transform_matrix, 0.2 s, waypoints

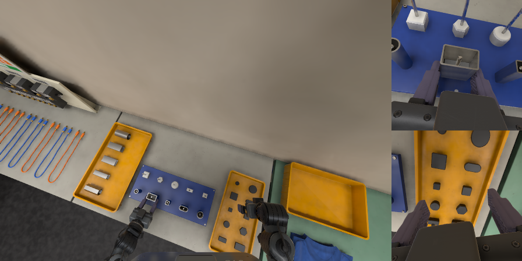R 140 -249 172, 0 0 -100, 0 -100 0, 94. L 162 235 53, 75 -25 -61, -32 -95 0, 49. Base. Head 0 69. Camera 216 0 941, 36 0 -93, 0 -100 0
right matrix: 1.000 0.000 0.000 0.140 0.000 -1.000 0.001 -0.249 0.000 -0.001 -1.000 0.172; gripper: 0.094
left matrix: 0.582 -0.319 0.748 0.162 -0.194 -0.948 -0.254 0.235 0.790 0.003 -0.614 0.053; gripper: 0.049
base: 0.000 0.000 0.000
head: -0.001 1.201

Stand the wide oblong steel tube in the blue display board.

left matrix: 0.581 -0.320 0.748 0.162 -0.194 -0.948 -0.254 0.235 0.790 0.003 -0.613 0.053; gripper: 0.065
